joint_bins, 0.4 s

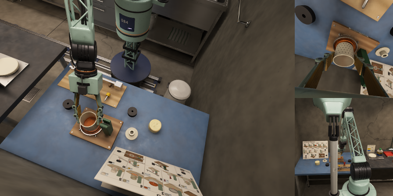R joints -6 51 111 -19 -17 11, 926 130 102, 53 15 -83, -27 96 0, 81. Torso joints 224. Camera 1091 401 830, -48 -4 -88, -33 94 13

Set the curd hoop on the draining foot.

128 130 128 130 126 126 105 128
